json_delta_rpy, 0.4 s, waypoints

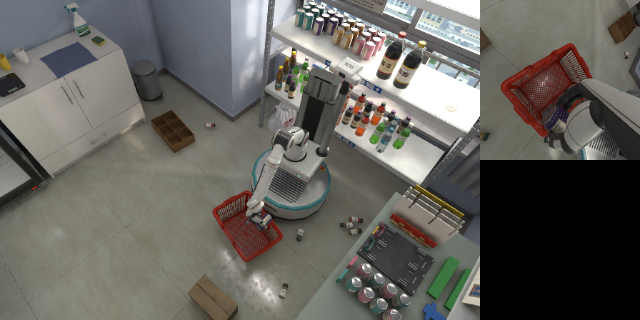R 582 79 438, -12 58 -80, -16 -81 -56, 59, tips 21 26 177, 34 106 178, 9 107 178, -14 60 80, -31 59 72. Base. Camera 1361 463 2333, -48 -34 -81, -59 81 1

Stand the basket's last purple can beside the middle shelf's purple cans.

{"arm": {"position": {"x": -22.1, "y": 104.2, "z": 105.1}, "rotation": {"roll": 16.1, "pitch": -4.0, "yaw": 9.8}, "grip": 0.33, "thumb": {"thumb_x": 2.3, "thumb_y": 31.9, "thumb_z": -7.0}, "index": {"index_x": -2.5, "index_y": -17.3, "index_z": -3.8}, "middle": {"middle_x": -0.7, "middle_y": -16.6, "middle_z": -4.8}, "ring": {"ring_x": -0.2, "ring_y": 0.4, "ring_z": -0.2}, "little": {"little_x": 0.6, "little_y": 0.0, "little_z": -0.1}}}
